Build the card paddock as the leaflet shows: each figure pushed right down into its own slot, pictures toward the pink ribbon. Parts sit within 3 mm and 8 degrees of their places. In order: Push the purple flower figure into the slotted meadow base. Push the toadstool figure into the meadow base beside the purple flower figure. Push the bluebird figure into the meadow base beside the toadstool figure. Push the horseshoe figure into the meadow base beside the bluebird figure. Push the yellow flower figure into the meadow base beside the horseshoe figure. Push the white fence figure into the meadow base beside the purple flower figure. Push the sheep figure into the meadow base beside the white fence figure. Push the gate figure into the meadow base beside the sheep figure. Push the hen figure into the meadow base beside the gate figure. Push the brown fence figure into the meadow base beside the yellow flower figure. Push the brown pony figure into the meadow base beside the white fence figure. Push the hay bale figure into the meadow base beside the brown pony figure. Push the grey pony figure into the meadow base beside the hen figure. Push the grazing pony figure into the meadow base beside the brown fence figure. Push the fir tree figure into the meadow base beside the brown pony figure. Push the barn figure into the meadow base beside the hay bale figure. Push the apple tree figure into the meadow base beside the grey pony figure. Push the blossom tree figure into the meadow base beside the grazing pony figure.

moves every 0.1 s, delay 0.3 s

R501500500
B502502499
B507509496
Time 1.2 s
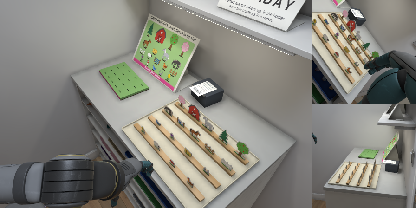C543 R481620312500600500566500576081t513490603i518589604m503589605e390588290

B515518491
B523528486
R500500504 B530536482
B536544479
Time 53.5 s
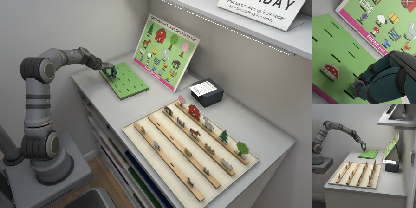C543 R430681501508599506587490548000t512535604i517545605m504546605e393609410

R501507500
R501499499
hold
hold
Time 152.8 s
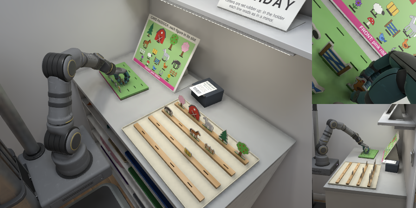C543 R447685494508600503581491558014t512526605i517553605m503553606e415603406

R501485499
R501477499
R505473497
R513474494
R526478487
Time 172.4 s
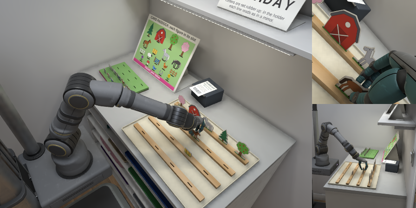C543 R534681402507600505580492560015t513525604i517553605m503553605e441604376

hold
Rt500502500i500497500m500497500
Rt500505500i500494500m500495500
Rm500495500
Rt500504500i500494500m500494500
Rt500504500i500494500m500494500
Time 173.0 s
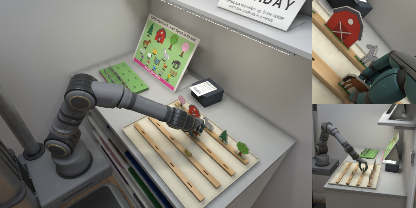C543 R534683402507600505580492560014t513526604i517553606m503552605e442605376

Rt500504500i500494499m500494499
Rt500504500i500496499
Rt500504498i500496498m500499499
Rt501510496i500494497m501498498
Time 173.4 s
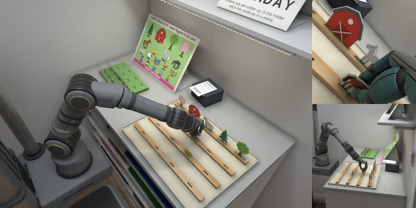C543 R534682402507600505580492560002t513531604i517546606m503545606e442605376

Rt502514494i499491496m501496497
hold
Rt501512495
R500499500
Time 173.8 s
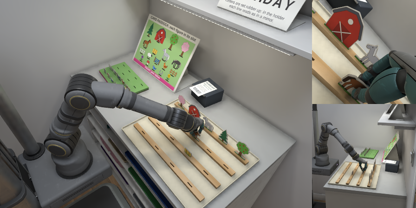C543 R534682402507600505580492560000t513532604i518543605m503544605e442605376

R500497500
R500493500
R500488500
R500483500
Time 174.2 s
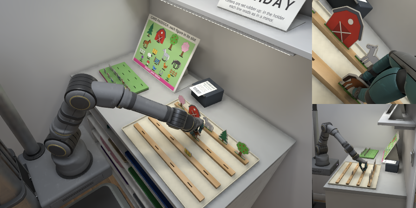C543 R534682402507600505580492560000t513533604i517543605m504544605e441605376

R500483500
R500486500
R501491500
hold
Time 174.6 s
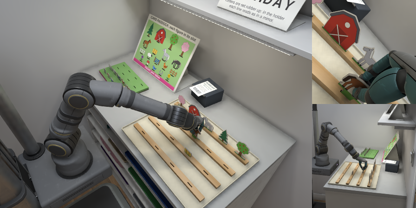C543 R534679402507600505580492560000t513533604i517543605m504544605e440604376

hold
hold
R497495505
R493490512
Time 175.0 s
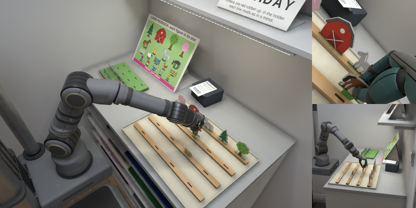C543 R534675402507600505580492560000t513533604i517543605m504544605e439603377

R486485524
R480485535
R474485546500501500500
R470486553
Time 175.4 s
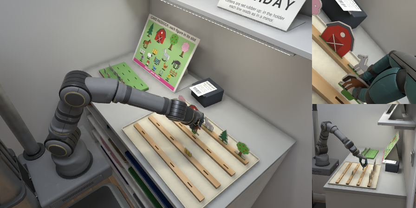C543 R532673405507600505580492559000t513533604i517543605m504544605e437602378

R467488557
R466491558
R466494558
R466497558
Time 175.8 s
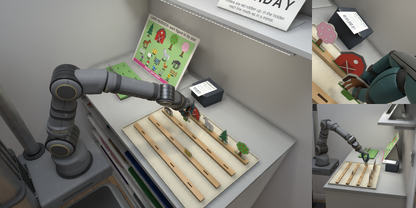C543 R522668422507600505581491559000t513533604i517543605m504544605e428599382

R466498558501501500500
R465500558
R465500557
R464501557
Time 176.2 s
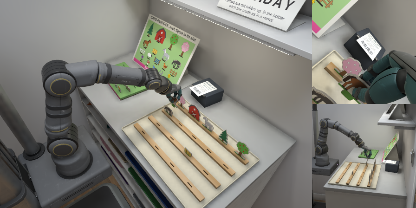C543 R512667439507600505580491559000t513533604i517543605m504544605e424598384

R464502556500501501500
R463503556
R462504555
R461504555501501500500
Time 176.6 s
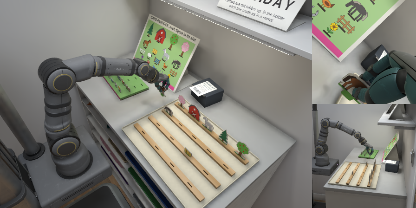C543 R499667458507600505581491558000t513533604i517543605m504544605e421598387

R460505554
R460505554
R460506553501501500500
R459506553
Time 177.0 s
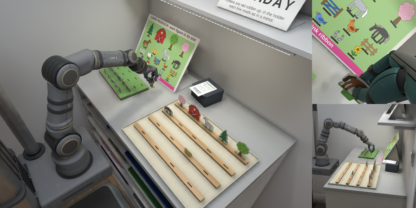C543 R486668476507600505582492557000t513533604i517543605m504544605e422599393

R458506552
R457506551
R457506551
R457505550501501500500
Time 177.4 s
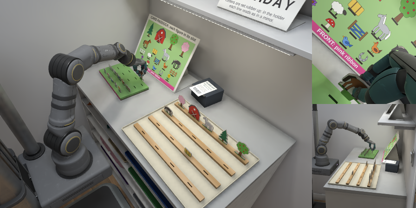C543 R471670494507600505582492556000t513533604i517543605m504544605e423602403

R457505550
R458505550
R459506549
R461506546
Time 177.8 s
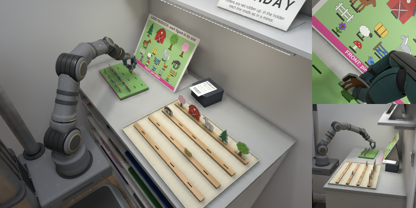C543 R456672511507600506583491556000t513533604i517543605m504544605e421608415

R466506539500501500500
R473505531
R483506520
R491506511
